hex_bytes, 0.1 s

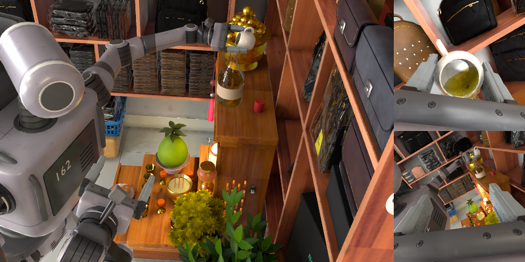R -117 648 616, 22 7 97, 94 26 -23, 94. L 212 800 1448, 97 -4 -24, -16 64 -75, 69. Camera 1913, 3 65 76, 100 -4 0

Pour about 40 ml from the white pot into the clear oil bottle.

80080080080080080000080E7F67FF81D8257FA53D
